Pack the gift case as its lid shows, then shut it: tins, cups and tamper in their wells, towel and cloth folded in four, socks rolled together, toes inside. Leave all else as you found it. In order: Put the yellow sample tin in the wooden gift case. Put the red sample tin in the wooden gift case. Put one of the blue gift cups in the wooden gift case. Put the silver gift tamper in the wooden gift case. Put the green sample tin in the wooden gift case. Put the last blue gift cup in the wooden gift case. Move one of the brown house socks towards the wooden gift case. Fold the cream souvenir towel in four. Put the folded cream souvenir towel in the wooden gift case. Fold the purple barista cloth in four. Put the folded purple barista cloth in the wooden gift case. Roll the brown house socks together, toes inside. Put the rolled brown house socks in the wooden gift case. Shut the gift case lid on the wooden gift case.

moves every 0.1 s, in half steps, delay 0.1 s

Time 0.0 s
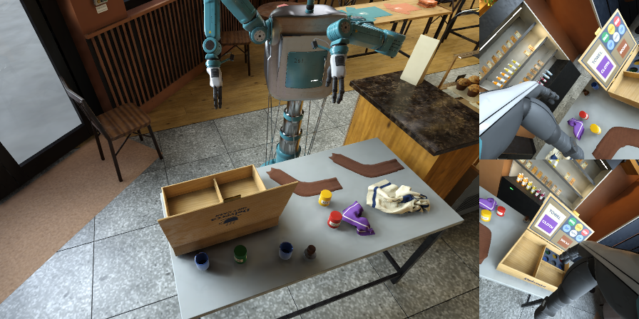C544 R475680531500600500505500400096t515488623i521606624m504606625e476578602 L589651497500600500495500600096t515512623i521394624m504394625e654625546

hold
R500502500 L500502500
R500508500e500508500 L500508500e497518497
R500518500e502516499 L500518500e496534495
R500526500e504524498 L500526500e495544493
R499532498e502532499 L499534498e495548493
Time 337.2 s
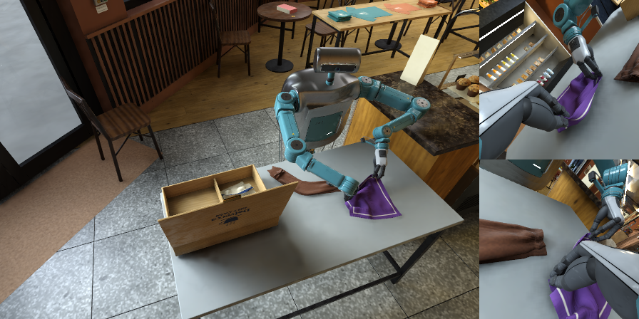C544 R631787471500600500571500571000t515540625i521549625m504550626e563728495 L670773495497597474511526596000t513460625i523452625m503450625e736724571

Rt501505499i499500500m500498499
Rt502511496i499494498m501496498
Rt502518493i499489496m501494497
Rt503522491i498486494m501493496
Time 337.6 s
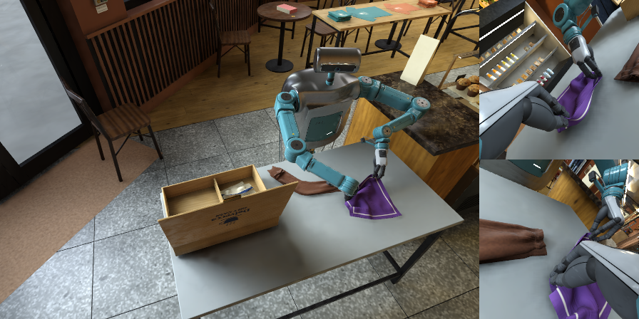C544 R631787471500600500571500571000t514543625i521550625m504548626e563728495 L670773495497597474511526596000t513460625i523452625m503450625e736724572

Rm500493496
Ri498486494
hold
hold
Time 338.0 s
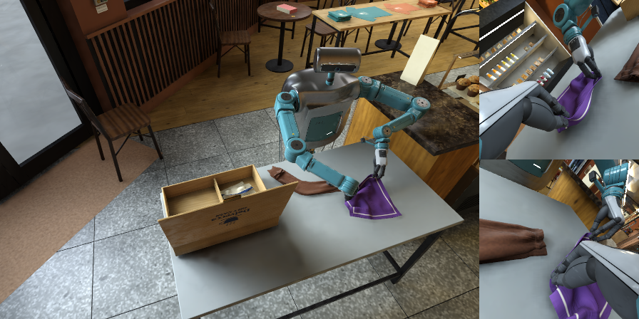C544 R631787471500600500571500571000t512544624i518550625m503547625e563728495 L670773496497597474511526596000t513460625i523452625m503450625e736724572

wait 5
R500498500500502500500 L502498499
R500492500500504500500 L504494498
R502482499500508500500 L505488496
R504474500500510500500 L504486494
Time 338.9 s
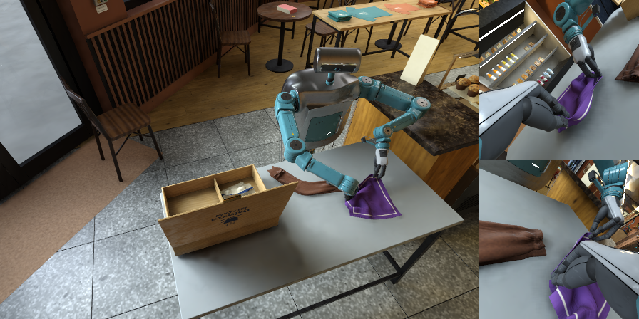C544 R632786471500600500572500569000t512544624i517550625m503547625e562728495 L671772495497597474511526596000t513460625i523452625m503450625e736724572

R503476501500508500500 L504488494
R500484500 L503492497
R500494500500502500500
hold
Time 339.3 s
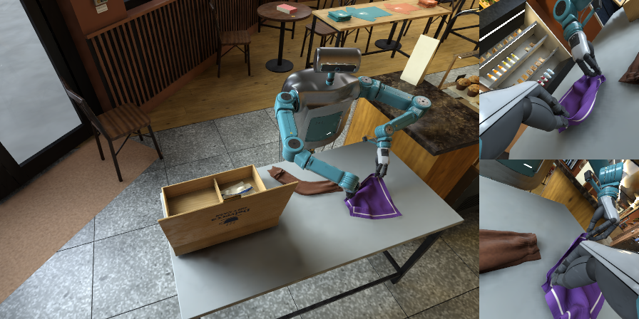C544 R632782471500600500575500566000t512544624i517550625m503547625e560726495 L671770494497597474511526596000t513460625i523452625m503450625e736723572

hold
R500500500t504500500i504499500m501502500
Ri504501500m501503500
hold
Rt502502499i501500500
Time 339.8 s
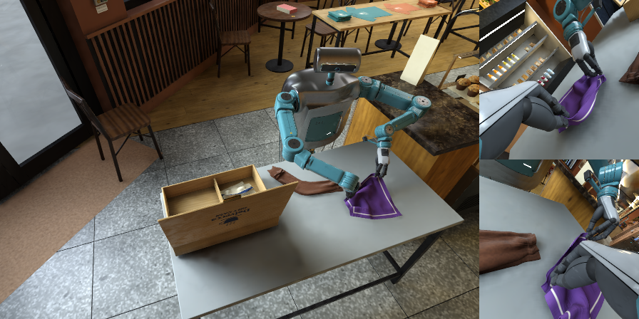C544 R632782471500600500576500565000t513542625i521550625m504549625e560726495 L672770494497597474511526596000t513460625i523452625m503450625e736723572

Rt501502499i500501500
hold
Ri500501500m500499500
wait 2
Ri501503501
Rt501502499
hold
Rt501502499
Ri500501500
Rt501503499
Ri500501500
hold
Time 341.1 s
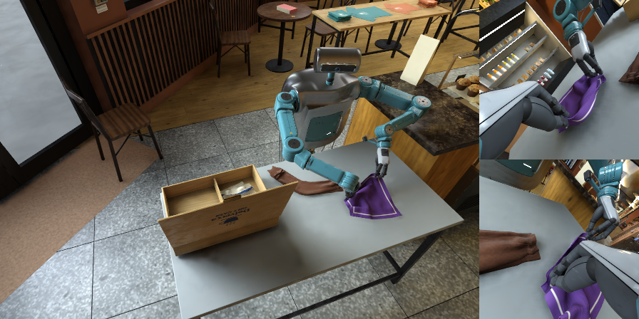C544 R632782471500600500576500565000t513541624i522548625m504550626e560726495 L672770494497597474511526596000t513460625i523452625m503450625e736723572

hold
hold
hold
Rt501503499
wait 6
Ri501503500
hold
hold
Rt501502499
hold
Rt501503499
Rm500499499
hold
Ri500502500
Rt501504499
hold
hold
Rt501503499i501503500
hold
hold
R498498501502504499500 L501496497
R496494500501510497500t500499500i502508502m500503501 L502490495
R491490499502520495500t500488500i502516502m500513501 L504478490
R488486498504528494500t500478500i502527502m500519501e451494501 L505470487
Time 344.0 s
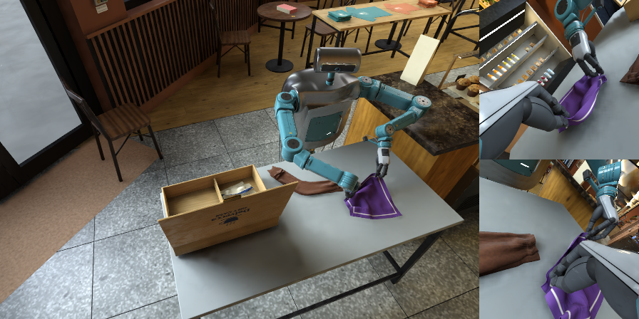C544 R632781471501600500578499563000t513541624i522549625m504550625e558726495 L672769494497597474511526596000t513460625i523452625m503450625e736722572

R486482497503532492500t501479500i500522500m501520500e444490501 L507466484
R484480498503532492500i499514499m500514500e441490505 L507464484
R485480500505534491500t501495500i498505499 L507462484
R485482500505534491500i498501499 L507462484e498472494
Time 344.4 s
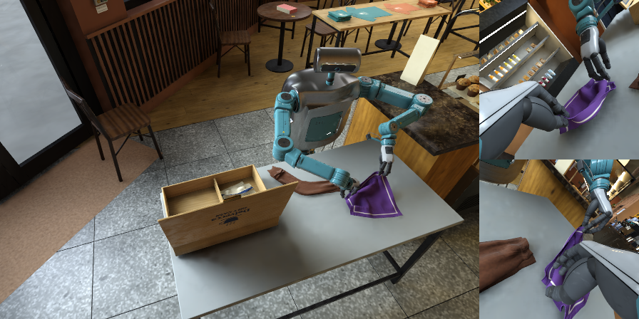C544 R629778471506600502590494544039t514519624i523574627m504572626e547724495 L673762491497597474511526596000t513460625i523452625m503450625e736718571

R487484499503534492500 L508462482e498472494
R487484499503534492500 L508462482e498476494
R492484501501534491500t501501500 L508460484498498501500e498478496
R500486504499534492500 L508454484
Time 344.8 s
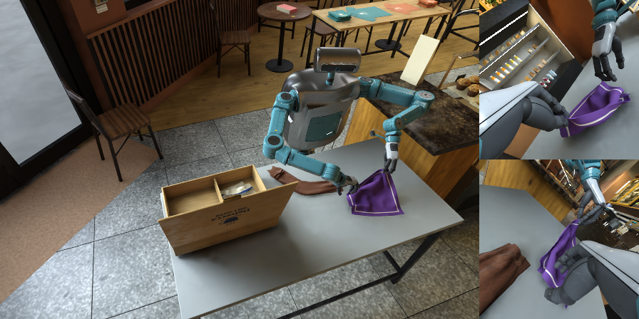C544 R626774471513599502597487519042t514518624i522575626m504575626e536723497 L675754487497597474511526596000t513460625i523452625m503450625e736713570

R504488505499534492500i500499499 L508450484496498500500
R507488506498534490500 L508450484496498500500
R507490506498534490500i500499500 L508452484496498500500
R507488506498536490500 L506450482496498500500
